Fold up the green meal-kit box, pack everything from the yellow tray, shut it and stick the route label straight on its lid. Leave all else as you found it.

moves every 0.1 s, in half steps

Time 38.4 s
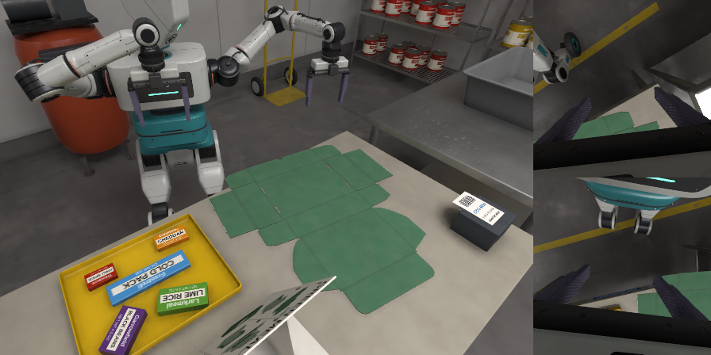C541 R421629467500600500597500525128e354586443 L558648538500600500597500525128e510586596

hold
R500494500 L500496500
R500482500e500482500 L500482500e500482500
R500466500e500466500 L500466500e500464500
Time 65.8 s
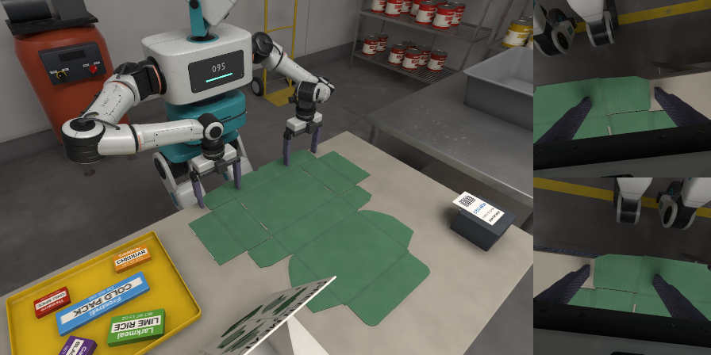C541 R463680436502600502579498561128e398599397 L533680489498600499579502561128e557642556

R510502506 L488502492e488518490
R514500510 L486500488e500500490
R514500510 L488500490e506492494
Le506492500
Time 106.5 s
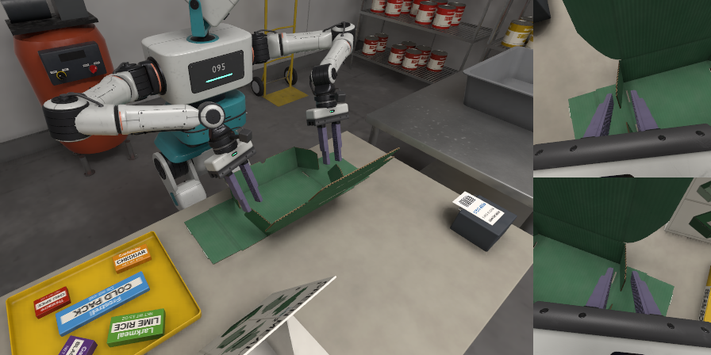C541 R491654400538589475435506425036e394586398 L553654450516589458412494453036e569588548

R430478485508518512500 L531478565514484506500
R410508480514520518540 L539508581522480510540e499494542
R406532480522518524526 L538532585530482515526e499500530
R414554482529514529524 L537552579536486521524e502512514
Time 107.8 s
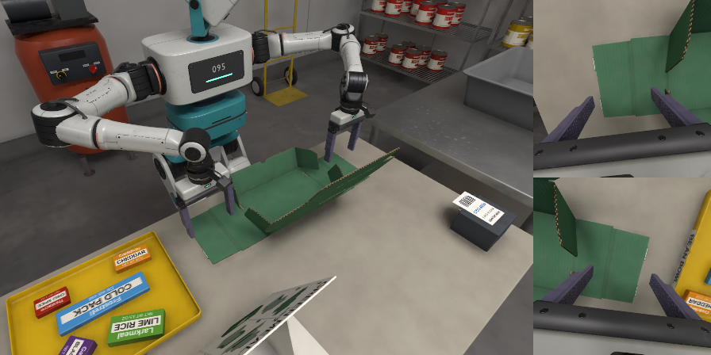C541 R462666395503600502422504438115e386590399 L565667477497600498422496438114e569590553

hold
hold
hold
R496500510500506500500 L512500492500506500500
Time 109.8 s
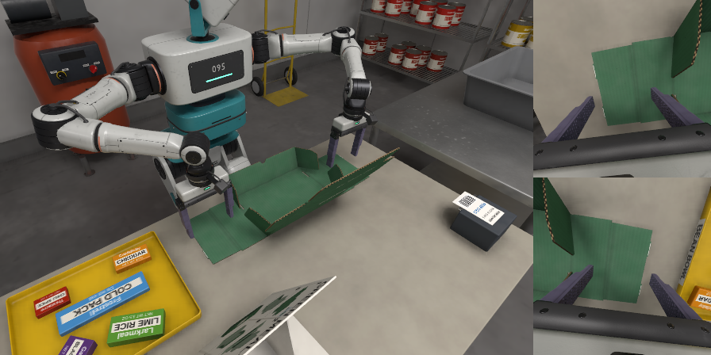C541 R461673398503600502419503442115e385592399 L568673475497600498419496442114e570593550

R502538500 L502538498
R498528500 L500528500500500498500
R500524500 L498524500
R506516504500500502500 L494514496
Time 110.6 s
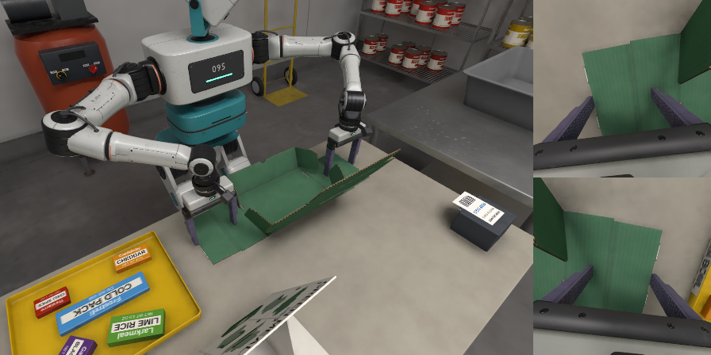C541 R463680399502600502419502442115e389595398 L567680474499600499419498442115e570595547

hold
hold
hold
R506498504498500502500 L494498496502500498500
R506494504494500506500 L494494496504500494500
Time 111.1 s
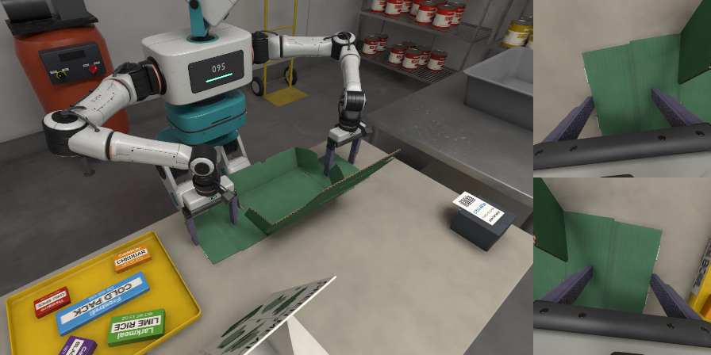C541 R463680399500600501419501442116e390595398 L567680473499600499419499442115e570595547

R506490504492500510500 L492492494508500490500
R508488506490500514500e544478499 L492490494510500486500
R510486506488500516500 L490486494512500482500e493478460
R512484508488500520500 L488484492514500480500
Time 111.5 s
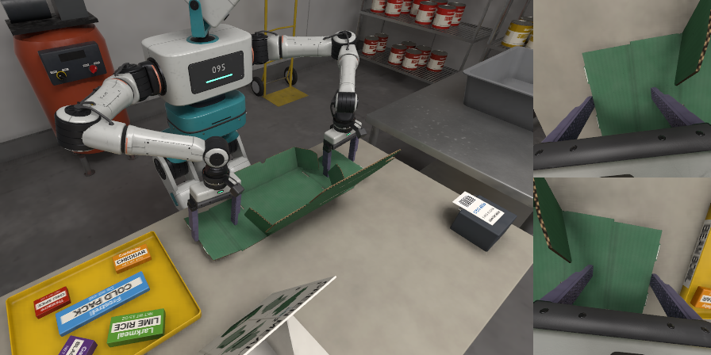C541 R463678399489599492419486442116e399591397 L566678473511599508420514442115e569592540

R512484510486500520500 L486486490514500480500
R514486510486498520500 L486486490514500482500
R518486512488498518500 L482486488512502482500
R520486514488500516500 L480488486512502482500
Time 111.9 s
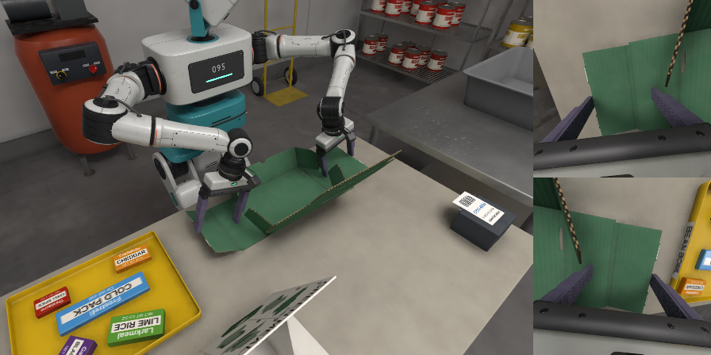C541 R465674400472594480424466445116e414588399 L565674472527594520424534445116e565588528

R520488514488500516500 L480490486512500484500
R520492514492498514500 L480494486510502488500
R512498510496498506500 L486498490504502494500
R502498502
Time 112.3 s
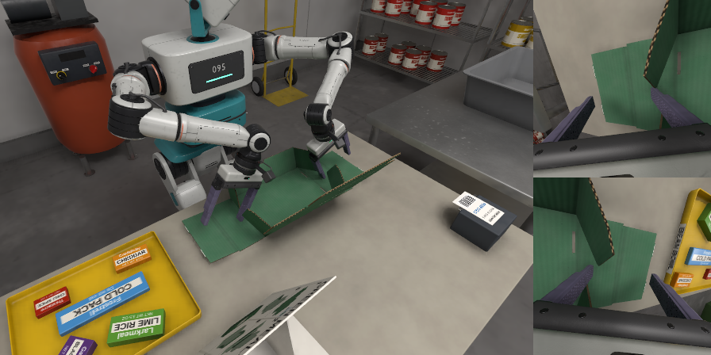C541 R468672403463589474427455448115e425587402 L562672470537589527428545447114e561587518

hold
R500500498502498498500 L502502500
R492508492508500488500 L508508506492500512500
R482516488516500478487 L516516512484500524487
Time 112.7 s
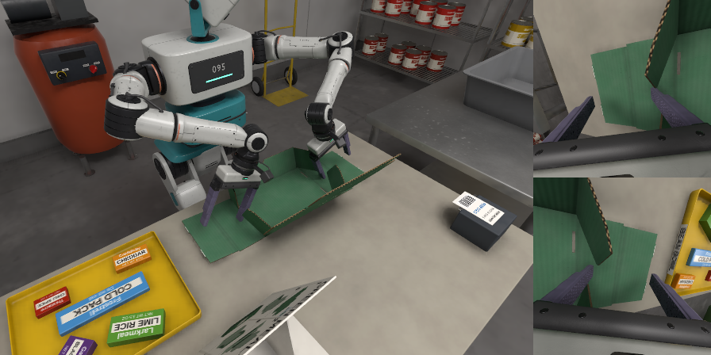C541 R468672402465590475427457447115e421587401 L562673470535590525427544447114e563588522

R478520486521500472500 L522520516479500528500
R476518482523500468461 L526518516477500532462
R474502474533500457500e356514495 L534502517469500545500
R475484466543500443460e332522513 L542484515459500557464
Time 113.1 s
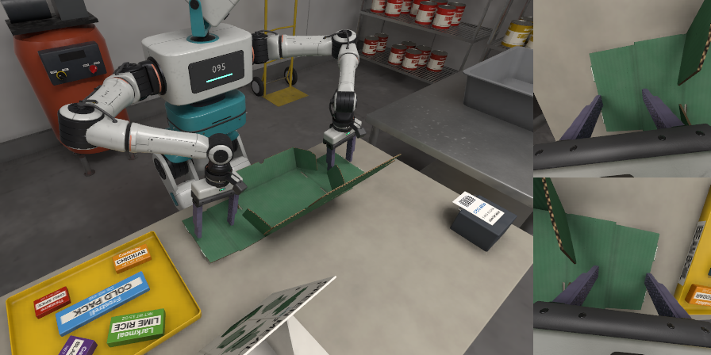C541 R462676397492600495419491442083e394590398 L568676474506600506419509442076e569592543

R479480458545500437472e343534529 L550480507455500561500
R485486448545500439500 L556486497455500561500
R491490446543500441492 L554490491455500557492
R497500458537502445500 L540500491459500551500
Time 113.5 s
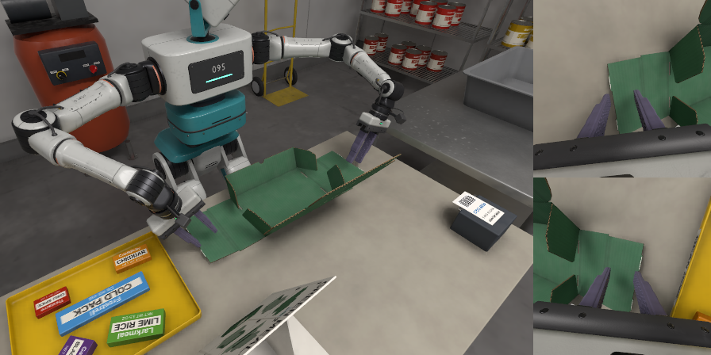C541 R459672388533591525426542447047e368599404 L579672474466591476427458446047e570601558

R499508470533502449496 L528506489461498545495
R506508486525502456500 L512508488465496537500
R514504502519506462494 L494506490471494529495
R520500514511508472500 L482502486478492520500
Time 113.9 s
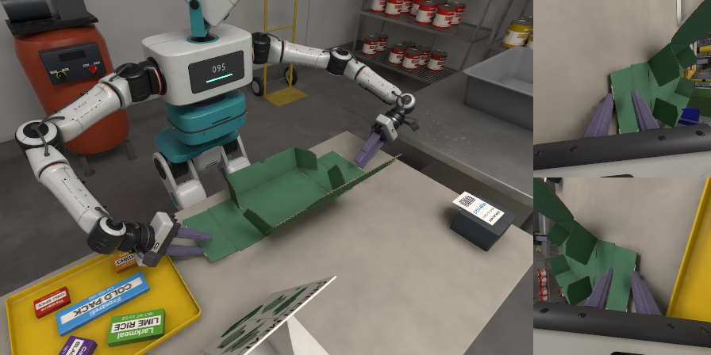C541 R459673383563565542447576462037e366607405 L583673472440565453447424462037e569612553

R524500518502510482492 L476500482484490508492
R534496527498510490500 L466496475490490502500
R543492537496508494486 L455496469494492498485
R553492545494506494500 L445496463494494496500
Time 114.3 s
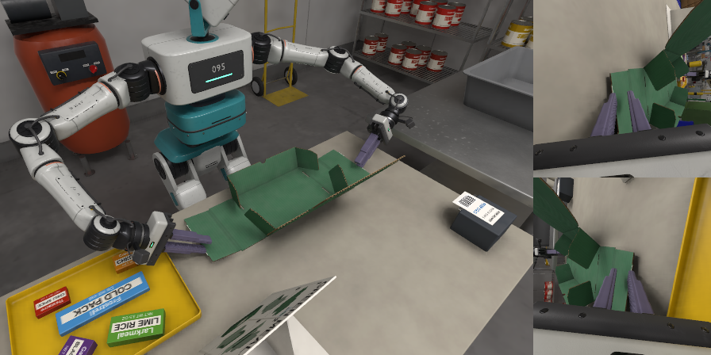C541 R460673382573560532450580466020e360606409 L583673471446560440452420464019e568612563

R563494555494506494494 L431496453492494496495
R567496559496506494500 L427500451492496498500
R502504498500500500500 L502504498500500500500
R498518494506494500500 L508520502504504504500
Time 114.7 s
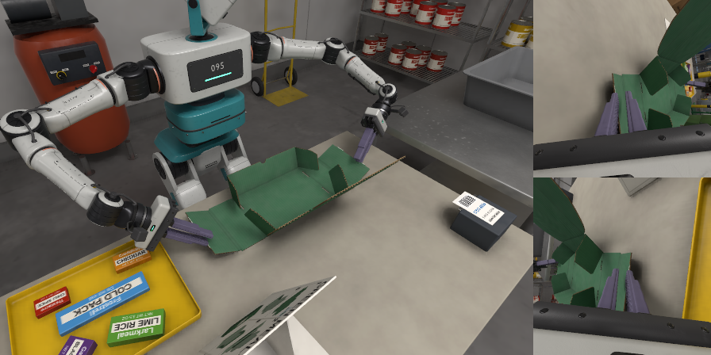C541 R461670383574563522446576464013e355604411 L581669470456563436448424461013e567609571

R504514494502498498500 L508516496500500502504
L496496500
hold
hold
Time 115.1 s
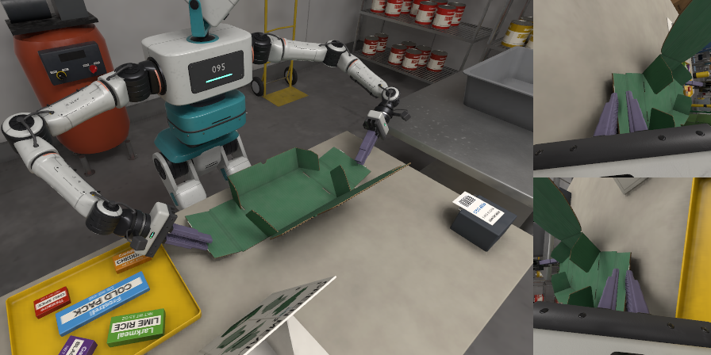C541 R461671382575562523447577465014e355605411 L582670470455562435450423461017e567610570

hold
R490494500502488502527 L508498510504512500524
R480488500506478504531 L516496518508522504529
R480502492508476506500 L522508518510522504500
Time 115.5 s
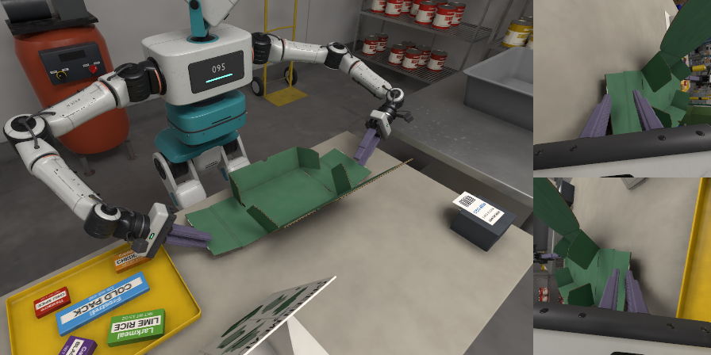C541 R461670383573561531450579465013e358605410 L582670470447560440451421464044e568611565

R484518490510478508530 L518520516512522504500
R496518496508484506500 L506520506510516504500
R520510516506492498492 L482512486502508504491
R524504520502502494500 L476506484494500502500
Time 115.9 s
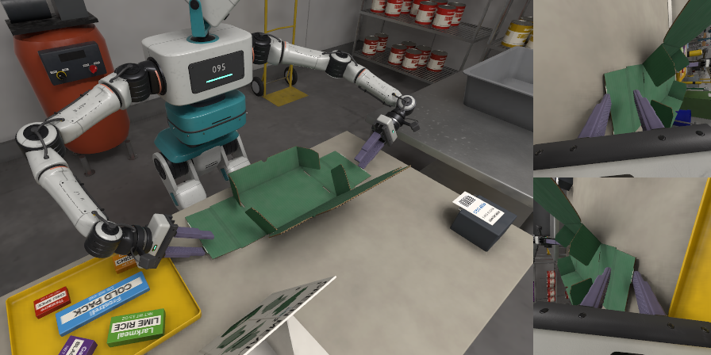C541 R461673383569559542452581465046e365608406 L583673471438559449452420465046e569614553

R524500520500508492484 L474502484490494502483
R535496529498508492500 L462500475492492500500
R545498539496508494485 L451498465492492498485
R555498545494508494500 L441496457492492496500
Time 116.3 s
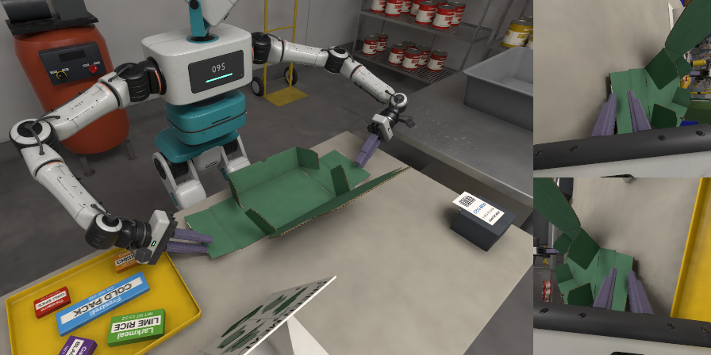C541 R461673382573561532450579464020e360607408 L583673471447561441450421463020e568613563

R565498557494506492494 L427498449492494498494
R567500559494504492500 L423500449492496500500
R528502517492510498500 L478502482494490494500
R508490510494506498500 L490490498
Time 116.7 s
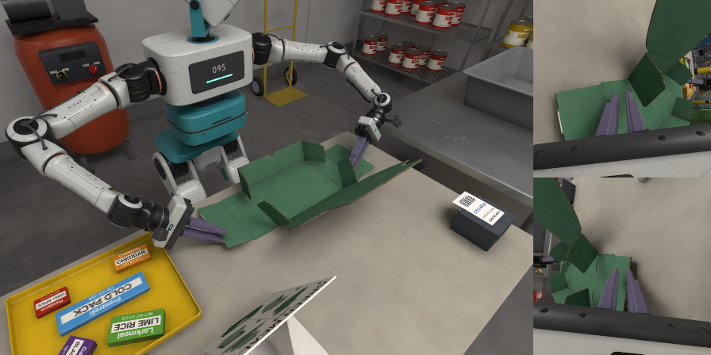C541 R470672390576561523449577462014e358606410 L573672464455562436447423463014e567611570

L496496498498498500500
hold
R500500500500500498486 L500500500500500502486
hold
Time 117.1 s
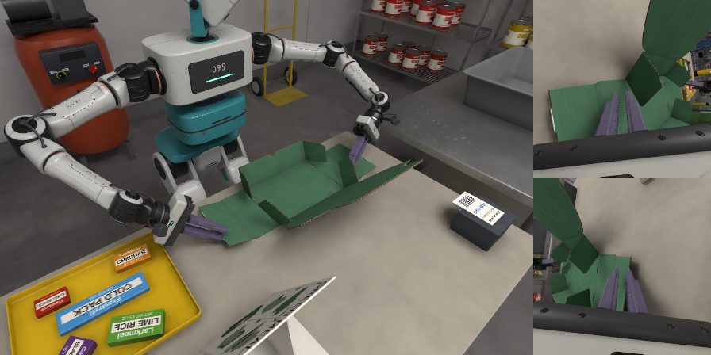C541 R471672391576561522449577462014e357606410 L572672464455561435448423463014e567611571

hold
hold
hold
hold
hold
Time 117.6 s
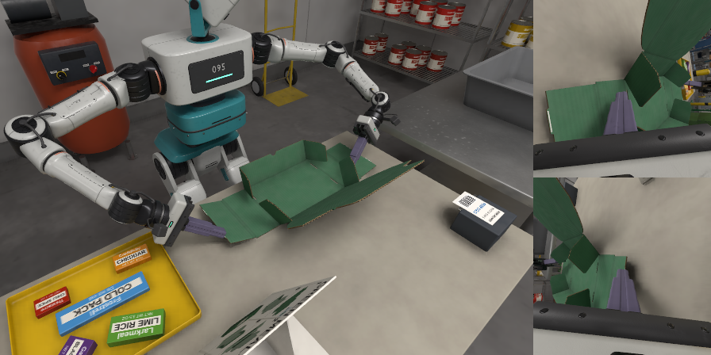C541 R471672391577560522449578462000e357606410 L572672464455561435448423464000e567611571

hold
R496456496498498502500 L506466504
R496416496496496506514 L510432506502500496514
R520416510490492518510e516468486 L506422502510506488509e504458500
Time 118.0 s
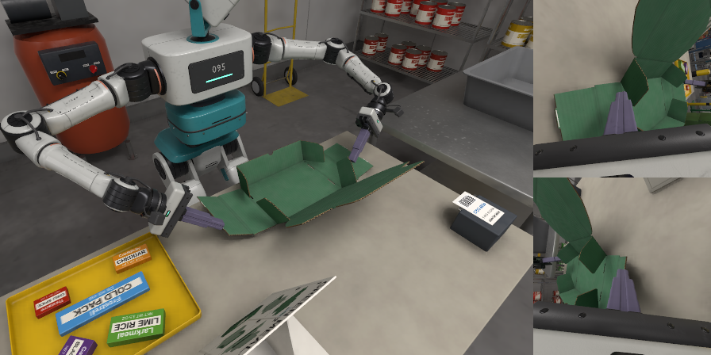C541 R471660390574564522447575460000e356603411 L574662465456563436446425463000e567608573

R548436525483486528521 L498430494518512480520
R565450533479482536500 L494442486527516472500
R569458535477482540518 L490452482533518467531
R571458535477482540500 L488454480535518465500
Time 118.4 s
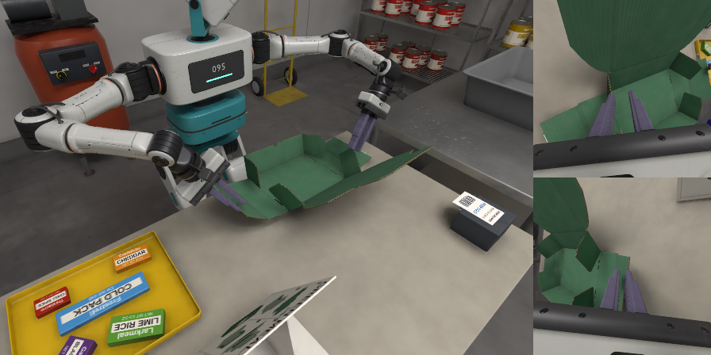C541 R485649398550585518436550442016e374594402 L572649461466584457426448457032e569598563

R571458537477482538533 L488456480535518465516
R571462537477480538500e652428495 L490466480535518465500
R569476535479482538500 L490484480531518467500
R552522527486488526500 L492524484520512476500
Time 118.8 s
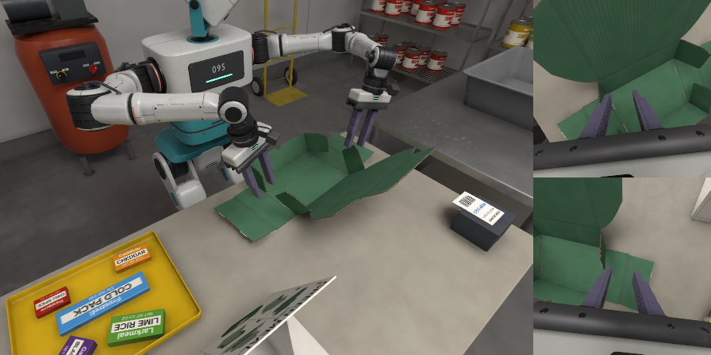C541 R499642405524597510434524428043e407580400 L570643458484597480412477458043e569588544

R530566517492494514500 L494556490508506490500
R514554506 L496544496502502498500
R504518502500498500505 L498514498500500500505
hold
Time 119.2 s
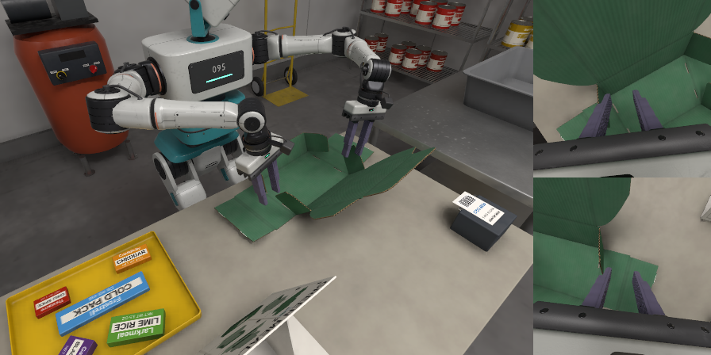C541 R503651407517598507435517425043e416582401 L569651456488598485410483460043e569590541

R500500500500500498500 L500500500
hold
R500500500500500500497 L500500500500500500497
hold
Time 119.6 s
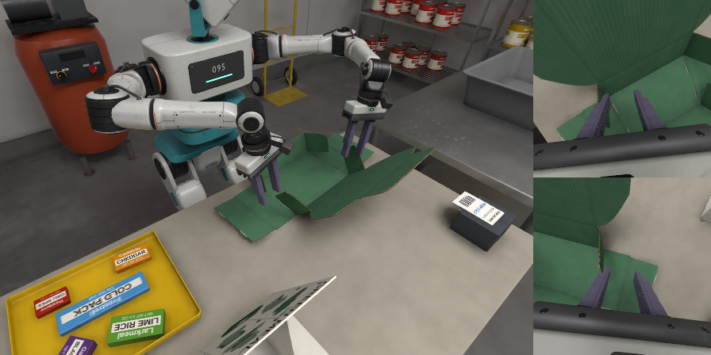C541 R503652407518598507435517426048e416582400 L569651456488598485410483460048e569590541

hold
R500500500500500500507
hold
R506500502500498500500 L504500506
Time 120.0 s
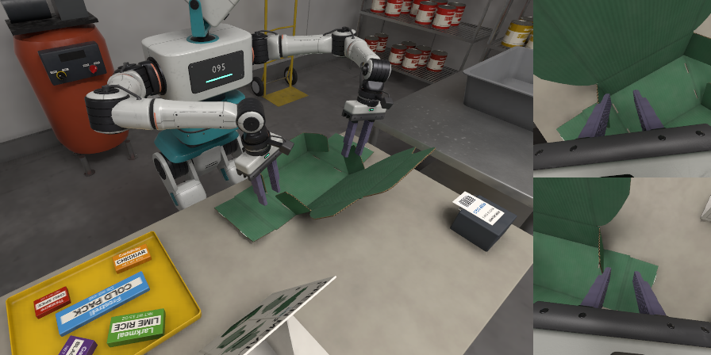C541 R503652407518598507436517425045e416582400 L569651456488598485410483460045e569590541

R532498515506490500500 L519498536502494504500
R557498529510480502500 L537498569504488510500
R561504531510478504500 L539502573504488510500
R552512525508482502497 L527512559504492508497e501502544
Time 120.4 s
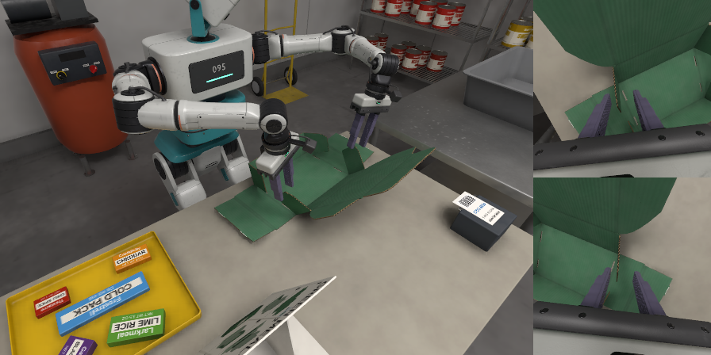C541 R513651412515598515445521419045e428585404 L576651468484598485414479453045e570591551

R530532515506490502500 L510530526504496506500
R516548510504498502489 L498546500504498504489
R510552508 L492554492
R506546506500500498475 L492546492500500500485
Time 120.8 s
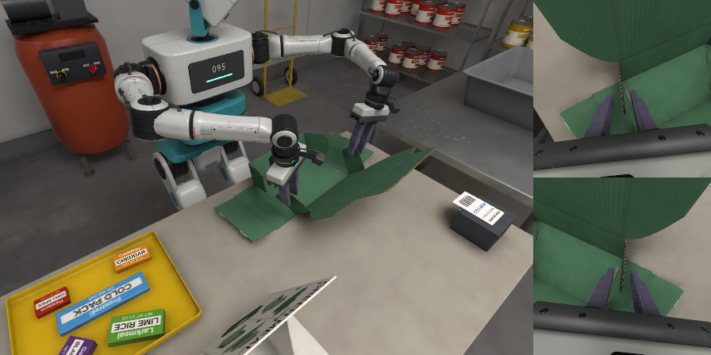C541 R518662415512597519448523418024e435590406 L576662470481597488416477451024e570594552

R504530506 L494530496
R502516502498500500480 L496516498500500500480
hold
R500502500500502500500
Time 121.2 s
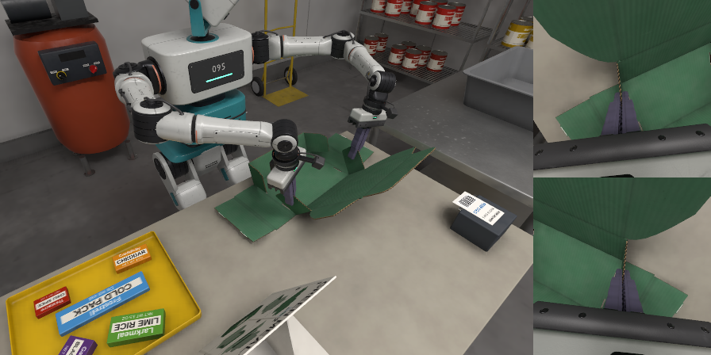C541 R518665416513597518448522417002e435592406 L575665470481597488416477451002e570595551

hold
R498502500498502498500 L500502502498498498500
R494504504488502490500 L496504506490498490500
R490506508480502482500 L492506512482496482500
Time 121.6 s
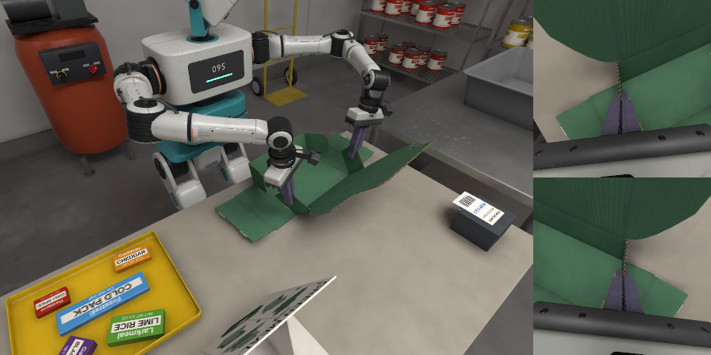C541 R518665416518598512449520416002e432591404 L574665471488598482414480452002e570595555

R488508512476504480500 L488508514478496478500
R484508510474504480500 L486510512478496478500
R476510502476504480500 L480510502478498478500
R468512491476506480500e452482489 L474512492478500478500
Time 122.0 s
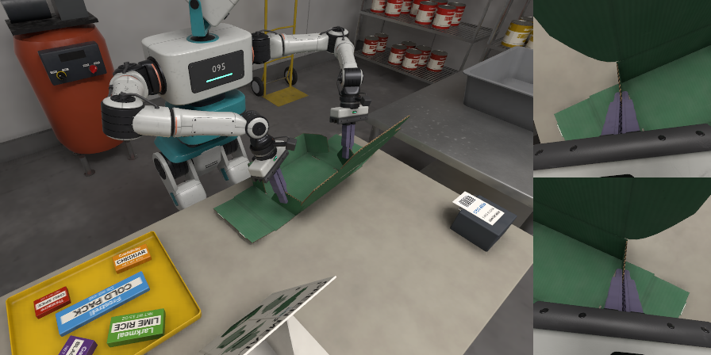C541 R514667418535593493450512414002e422587401 L571666472507593464412489454002e568597570

R464512485476508480500e454486491 L470514483476500478500
R464514485476508480500e460502491 L470514483476500480500
R466514485476506480500e464512491 L472516483476500480500
R466514483478502480500e460520491 L474514482478504482500
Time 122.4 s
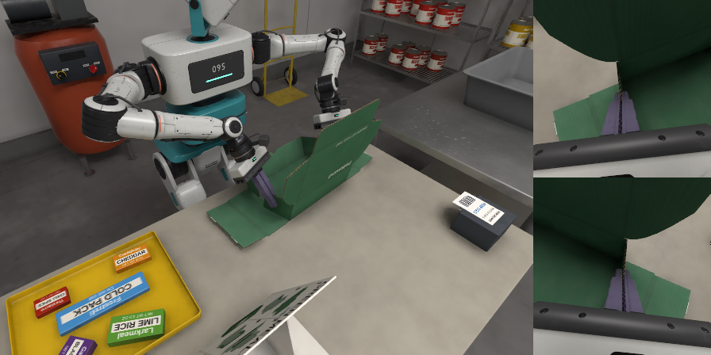C541 R506669415550582474449504414002e412586399 L564669468522582447410496456002e567600575

R467510471490484486500e428512491 L484512480484524492500
R467506457500462494500e402496496 L498508480494544504500
R469506455506456498500e410482504 L506506478498550508500
R471508457506458496500e438470511 L508506478496548506500
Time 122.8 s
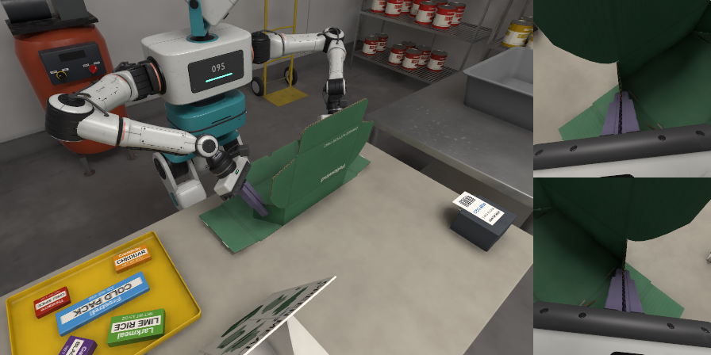C541 R500670407561579490477506403002e394586398 L564669463503579439401495488002e566600578

R477506462506464496500e458476509 L506506478496540506500
R481506464504474498500e470502503 L504506478498532506500
R485506464504478498500e472528499 L504506480498530506500
R487506466504476496500e470550497 L504508482496530506500
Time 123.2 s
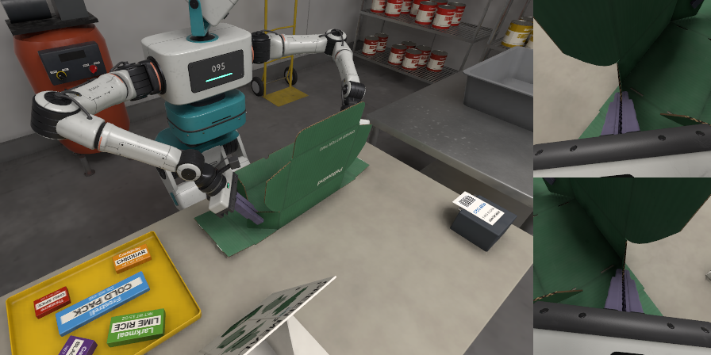C541 R496670401562578505498507400002e386585399 L565670459486578439401493513002e567601573

R485508462506472496500e470564497 L506508476496534506500
R481508458506466496500e482564498 L507508472498538508500
R481510454508460496500e500558496 L507510466498544508500
R481510448508458494500 L507510460496550510500
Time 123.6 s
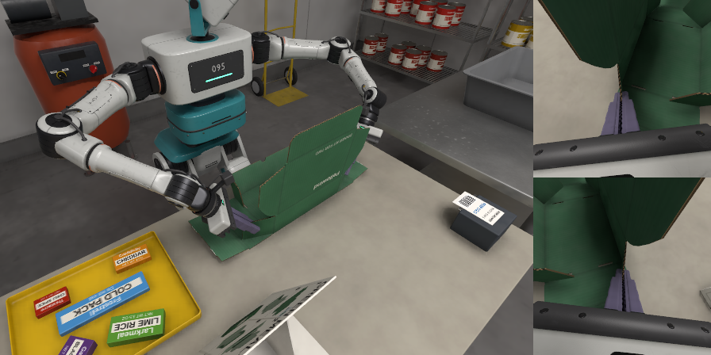C541 R493670392559576528532510406002e385597398 L566670452462576447413490549002e569604561

R487510452508456494500 L511512464496550510500
R499512462508456494500 L514512474496546508500
R504512474506464494514 L516512484496538506515
R500510484502482496508 L512512492496518504508
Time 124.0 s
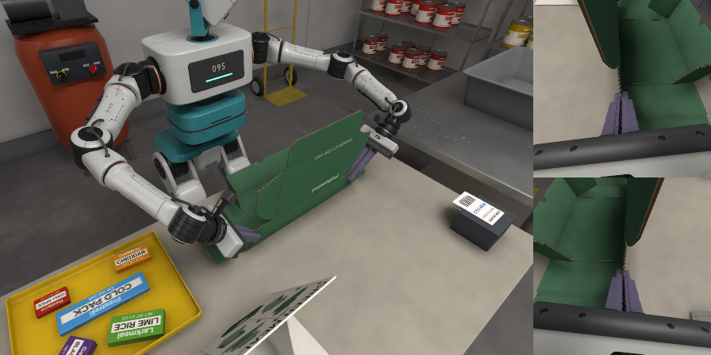C541 R493670387549572549560513421002e400605397 L568670447442573463435487575002e568609537

R496510490
hold
hold
hold
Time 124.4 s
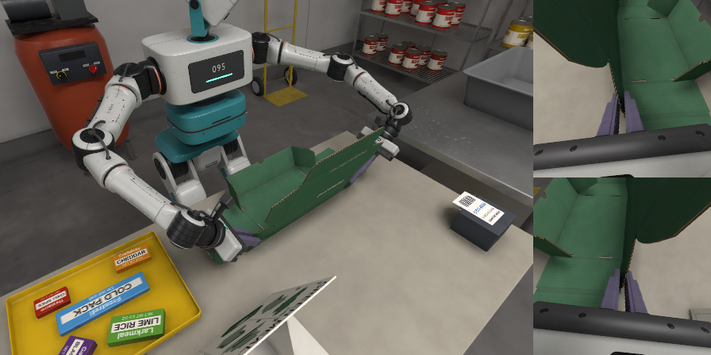C541 R493671386549572548560512421010e401606397 L569672447443572461434488575010e568610536

R502500500504500494500 L500498498494500504497
R500500500516502480500 L500500498484498520495
R500502500527506466500 L500500500471496531505
R498502498529506461500 L502500500465494535500
